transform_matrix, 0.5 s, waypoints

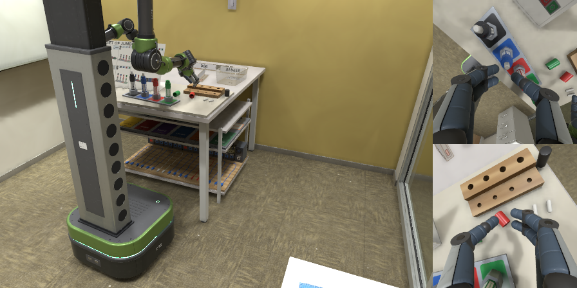R 524 -153 866, 60 -3 -80, -23 -96 -14, 20, tips 0 -19 145, 12 18 147, -12 18 147. L 398 105 947, 0 0 -100, 73 -68 0, 20, tips 0 19 145, 12 -18 147, -12 -18 147. Base. Camera -1124 -1146 1437, 80 40 -45, 46 -89 2
right matrix: 0.761 -0.234 0.604 0.524 -0.271 -0.962 -0.032 -0.153 0.589 -0.139 -0.796 0.866; gripper: 0.020; thumb: 0.000 -0.019 0.145; index: 0.012 0.018 0.147; middle: -0.012 0.018 0.147
left matrix: 0.683 0.730 -0.004 0.398 0.730 -0.683 0.001 0.105 -0.002 -0.003 -1.000 0.947; gripper: 0.020; thumb: 0.000 0.019 0.145; index: 0.012 -0.018 0.147; middle: -0.012 -0.018 0.147
base: 0.000 0.000 0.000

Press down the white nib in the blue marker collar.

right matrix: 0.958 -0.288 0.002 0.541 -0.288 -0.958 0.000 -0.271 0.002 0.000 -1.000 0.818; thumb: 0.000 -0.019 0.146; index: 0.012 0.019 0.146
left matrix: 0.683 0.730 -0.003 0.399 0.730 -0.683 0.002 0.104 -0.001 -0.004 -1.000 0.947; thumb: 0.000 0.020 0.146
